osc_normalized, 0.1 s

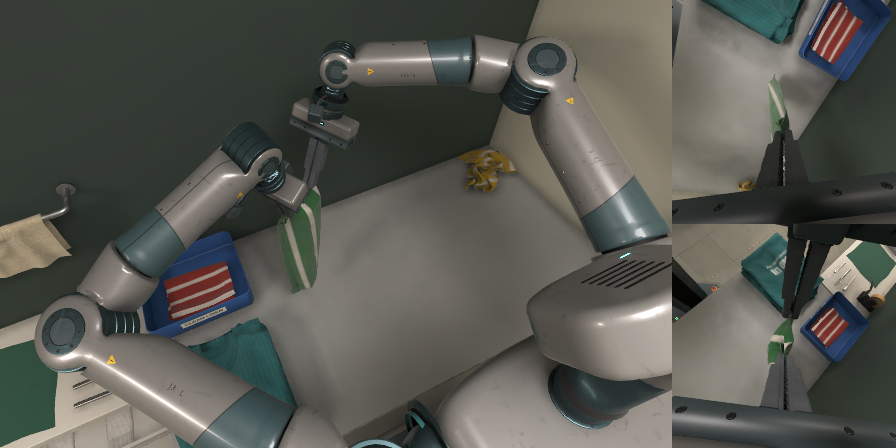R 648 91 472, -7 34 -94, 80 58 15, 3. L 597 164 466, 28 -20 -94, 81 58 12, 4. Base. Camera 54 279 1119, 56 -23 -79, -42 -91 -4

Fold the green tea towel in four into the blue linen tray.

[0.024, -0.008, 0.010, 0.013, -0.017, -0.077, 1.00, 0.045, 0.004, 0.012, 0.010, -0.013, -0.075, 1.00, 0.000, 0.000, 0.000]
